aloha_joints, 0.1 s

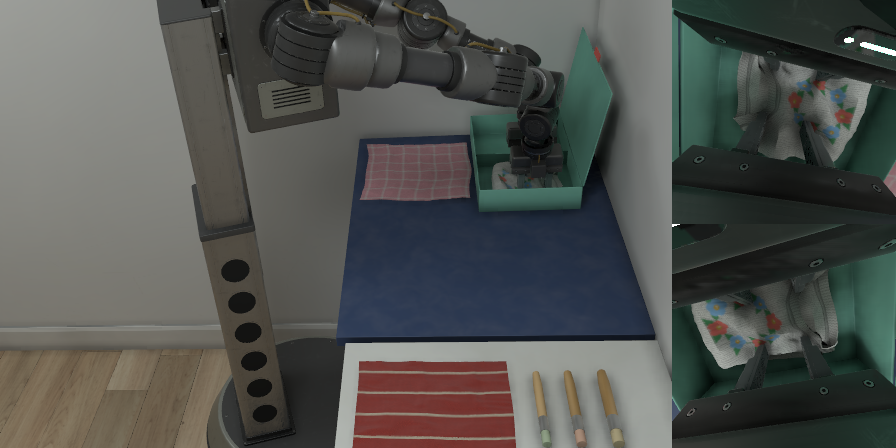R joints 70 -1 -111 46 -54 2 67, 591 -54 25, 4 13 -99, 96 -28 0, 46. L joints 69 -19 -147 16 -41 42 47, 615 19 31, -4 -13 -99, -96 29 0, 47. Torso joints 851. Base. Camera -119 -1522 1093, 13 81 -57, 97 -22 -9
[1.199, -0.325, -2.565, 0.279, -0.723, 0.735, 0.828, 0.43, 1.228, -0.010, -1.937, 0.804, -0.946, 0.041, 1.166, 0.42, 0.851, 0.000, 0.000, 0.000]

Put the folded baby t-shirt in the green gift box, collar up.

[1.199, -0.325, -2.568, 0.278, -0.720, 0.737, 0.831, 0.49, 1.228, -0.022, -1.942, 0.781, -0.955, 0.056, 1.160, 0.49, 0.851, 0.000, 0.000, 0.000]
